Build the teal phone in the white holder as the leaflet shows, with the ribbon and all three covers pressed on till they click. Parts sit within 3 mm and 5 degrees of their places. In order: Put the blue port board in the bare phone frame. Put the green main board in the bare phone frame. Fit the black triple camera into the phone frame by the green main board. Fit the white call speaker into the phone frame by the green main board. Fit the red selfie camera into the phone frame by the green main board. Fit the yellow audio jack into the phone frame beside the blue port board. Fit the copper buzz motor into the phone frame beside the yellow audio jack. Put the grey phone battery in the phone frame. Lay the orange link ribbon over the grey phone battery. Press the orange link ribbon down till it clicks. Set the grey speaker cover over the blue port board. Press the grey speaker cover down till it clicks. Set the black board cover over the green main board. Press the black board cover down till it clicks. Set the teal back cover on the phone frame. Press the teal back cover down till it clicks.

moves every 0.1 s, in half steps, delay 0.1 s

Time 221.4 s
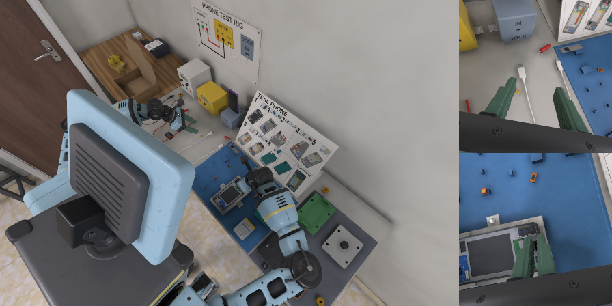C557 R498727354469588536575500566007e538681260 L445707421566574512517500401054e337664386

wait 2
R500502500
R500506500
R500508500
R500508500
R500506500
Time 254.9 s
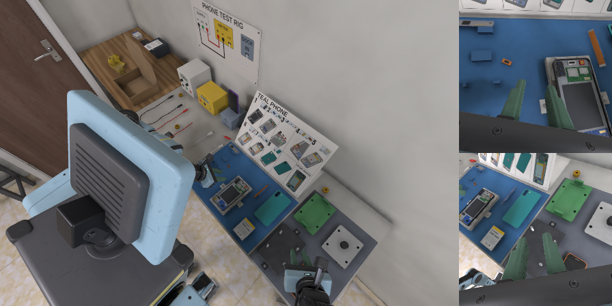C557 R539686274506571570600500491023e513646161 L479724365562574527537502407030e383664391

L523520573501528494500e475490504
L515524549499518496500e488498501
L507516525500510497500
L500512507
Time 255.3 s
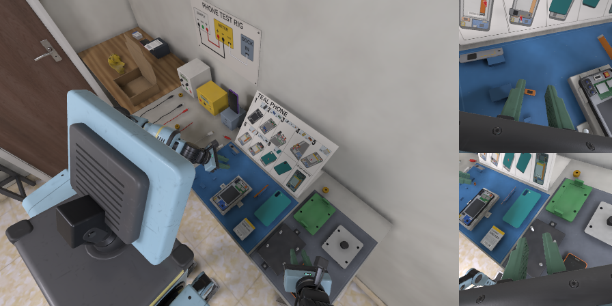C557 R539686274506571570600500491023e513646161 L484727380569571514518502402030e377662392

hold
hold
hold
L504508499500498500500
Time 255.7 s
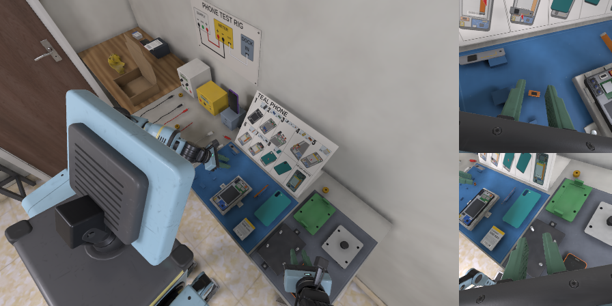C557 R539686274506571570600500491023e513646161 L484728381569571513516502401030e376662392

L507516500500496500500
L506520498
L504518499500498500500
L503514500
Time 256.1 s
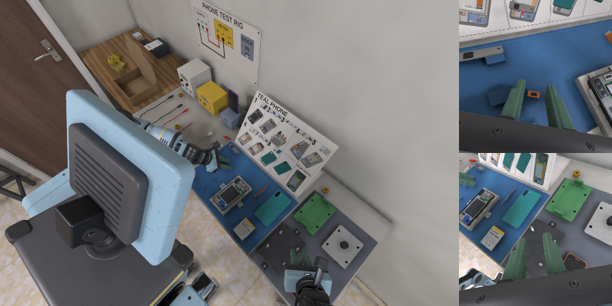C557 R539686274506571570600500491023e513646161 L485731381569571514518502402030e378665392

L500508500
hold
hold
L500502500500500500497
hold
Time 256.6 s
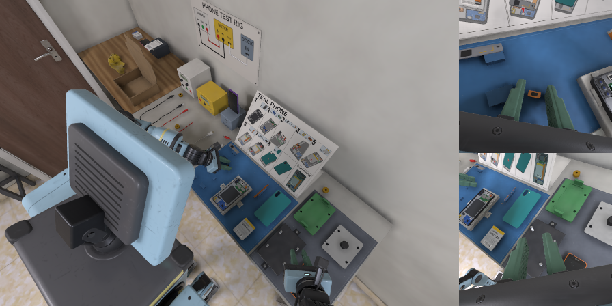C557 R539686274506571570600500491023e513646161 L485733381569571514518502402030e378666392

L500502500500500500497
hold
L500502497500500500497
hold
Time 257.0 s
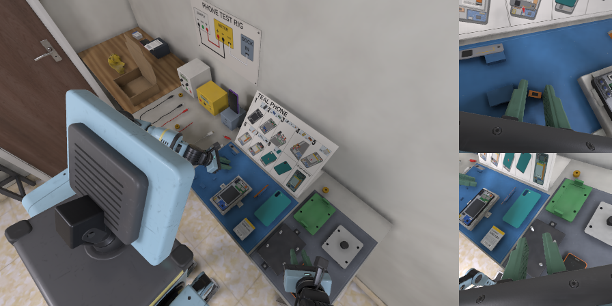C557 R539686274506571570600500491023e513646161 L485733381569570515518503402021e378667392

L499502498498500501497
hold
L500502500500500500497
hold
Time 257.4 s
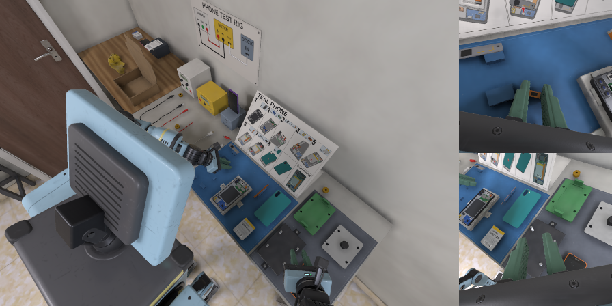C557 R539686274506571570600500491023e513646161 L485733381569571514518502402018e378667392

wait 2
L502496499
L499490496500498500500
L498474484500494500500e501486502
L493462468500488500500e504484502
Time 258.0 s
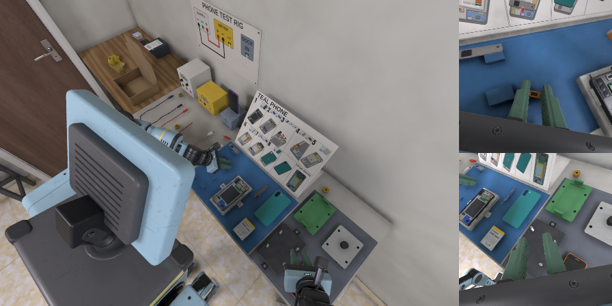C557 R539686274506571570600500491023e513646161 L485732380569570515519503402017e378667392

L487458447500480500500
L483466428498472501500
L480480415498468501500e548518491
L478492409500466500500
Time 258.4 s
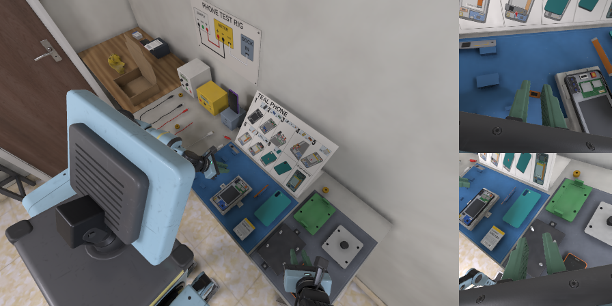C557 R539686274506571570600500491023e513646161 L482724369567571524532502405017e380666391

L478498409500466500500
L477502410498466501500e590538467
L478506419500470503500e588534461
L482510431500474503500e583522460
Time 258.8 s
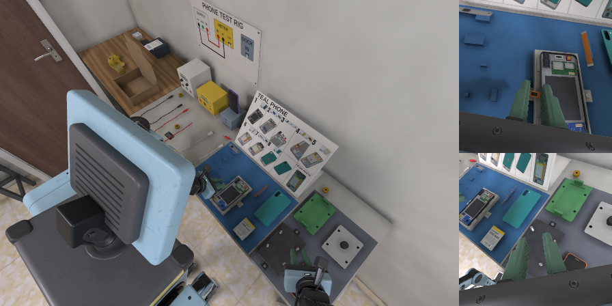C557 R539686274506571570600500491023e513646161 L477723350559570540555501416017e396673386

L489512456500482500500e558504471
L494514479e532496483
hold
hold
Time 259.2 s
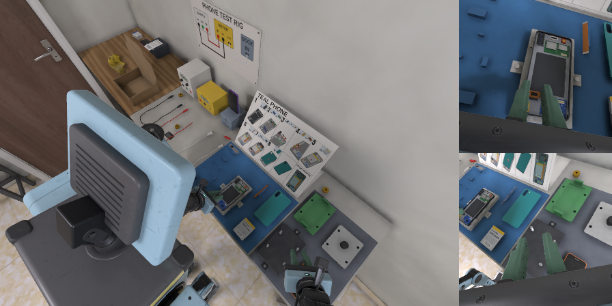C557 R539686274506571570600500491023e513646161 L475725340553570547565502424017e408675380

L500500500
hold
hold
L500504500
L500506500
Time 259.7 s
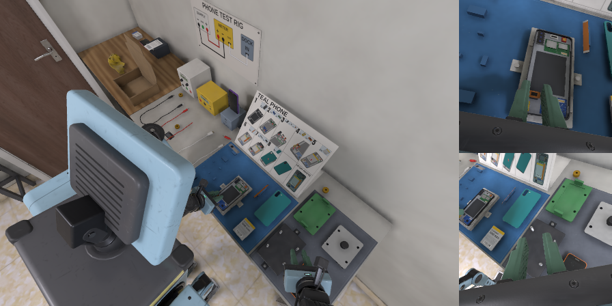C557 R539686274506571570600500491023e513646161 L474726340553570547565502424017e409675380

L500508500
L500508500
L500506500
L500504500
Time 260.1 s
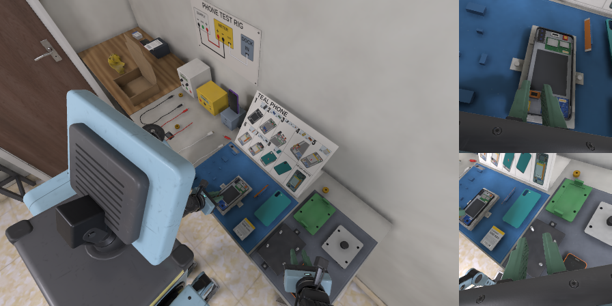C557 R539686274506571570600500491023e513646161 L474727340553570547565502424017e408676380

hold
hold
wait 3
L500500500500498503500
hold
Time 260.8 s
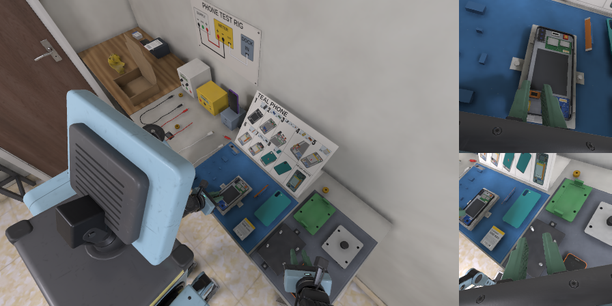C557 R539686274506571570600500491023e513646161 L474728340553571547565502424017e408676380

hold
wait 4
L500500500500500500505
hold
hold
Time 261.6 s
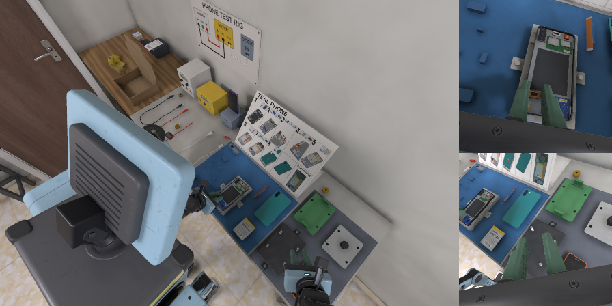C557 R539686274506571570600500491023e513646161 L475728340552571548566502425017e409676380

L498500501
L498498501
L500492500
L499486498e502486503
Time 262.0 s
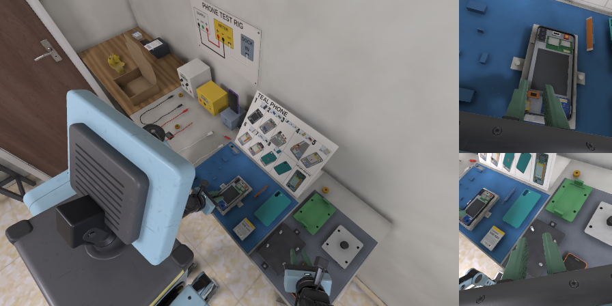C557 R539686274506571570600500491023e513646161 L474727340552571548566502425022e409676380

L498482497e505476504
L498484497500500500508e505478504
Le503488500
hold
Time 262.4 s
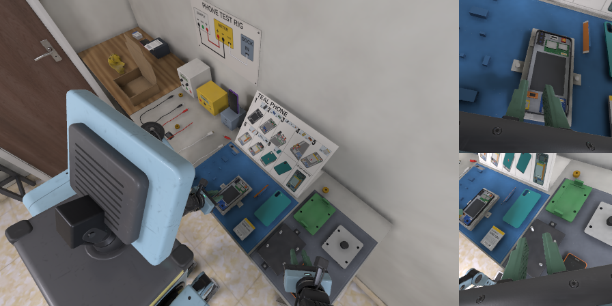C557 R539686274506571570600500491023e513646161 L474724339552571547566502425025e410672380

hold
hold
hold
L504498495500506500540
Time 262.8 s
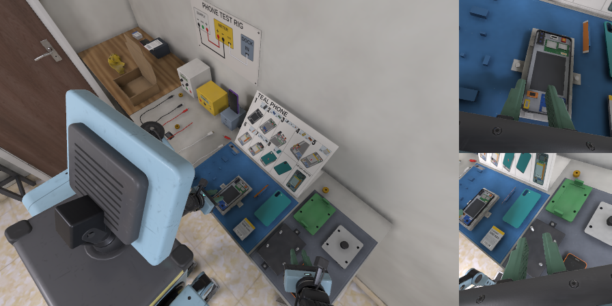C557 R539686274506571570600500491023e513645161 L474724339552571547566502425030e410672380

L507494490500514497540
L514494482502524496540
L519496475502532496537
L521498471502536496500
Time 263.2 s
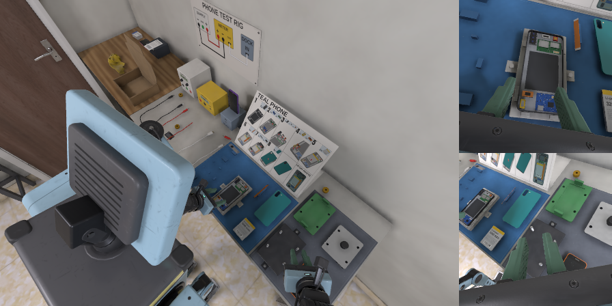C557 R539686274506571570600500491023e513645161 L476723337557570542558502419065e409671381

L521498471502538496500
L521500471501538494500e488482511
L521498471501538494500
L520498470499538496500
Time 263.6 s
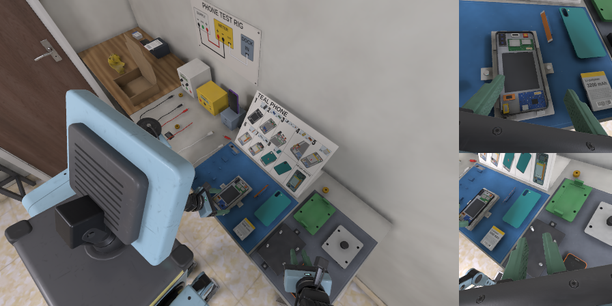C557 R539686274506571570600500491023e513646161 L480723331569568526534502406087e407668382

L519498473499538496500
L519500473501538494500e489486506
L520500470501538494500e494482505
L520498470499536496500e495482504
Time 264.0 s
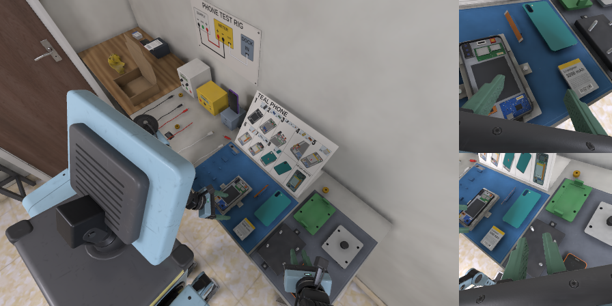C557 R539686274506571570600500491023e513646161 L485723325575566506506502400087e405665384

L519498473499536496500
L519500473498538494500e491502504
L518500474498538494500e488516504
L519498473498536494500e492518503
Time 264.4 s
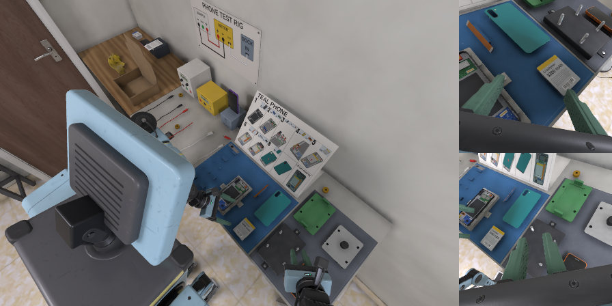C557 R539686274506571570600500491023e513646161 L489723318576563485479502402087e404663385

L519496473498536494500e502508499
L518500471498538497500e511496494
L520500470498538497500e527472489
L520500470496538495500e544442482
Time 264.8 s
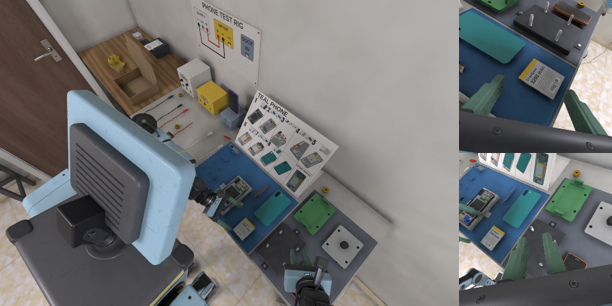C557 R539686274506571570600500491023e513646161 L493723312570561463452502412087e404665384

L518502471496538495500
L516504475498534497500
L513512478496530498500
L509514486497522500500
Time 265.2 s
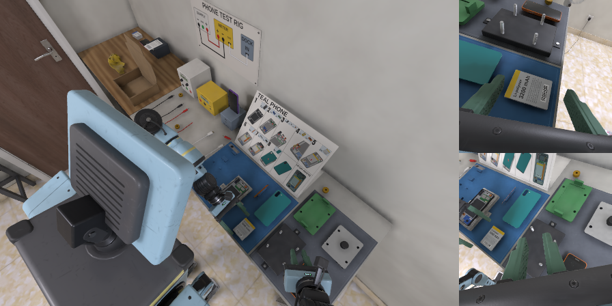C557 R539686274506571570600500491023e513646161 L497723306559558444430502428087e415651378

L504512492500512500500
L502508496500504500500
hold
hold
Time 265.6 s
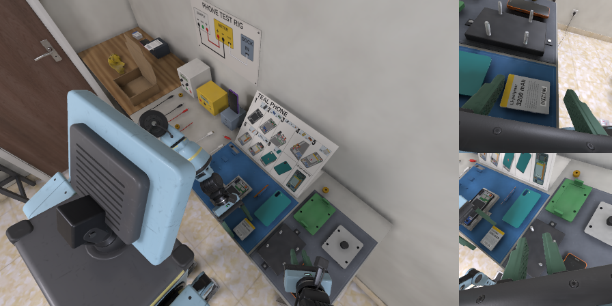C557 R539686274506571570600500491023e513646161 L499726304553557438423501436087e422646373

hold
L506506501
L512514499500498500500
L516522498500496500500
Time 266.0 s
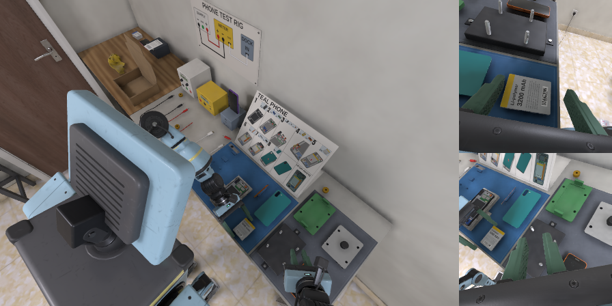C557 R539686274506571570600500491023e513646161 L500727304553557438423501436087e422647372

L516522498500496500500
L510516500
L503508500
L500506500
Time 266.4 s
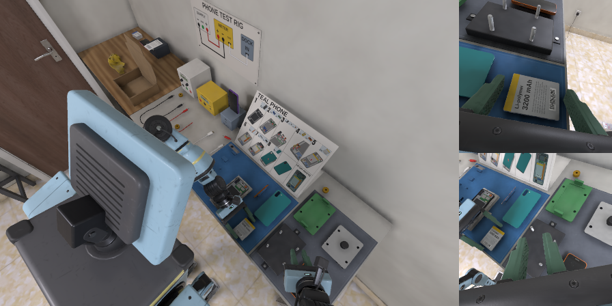C557 R539686274506571570600500491023e513646161 L502731304554557439425501434087e424651371

L500502500
hold
L500500500500500500497
L500500500500500500497
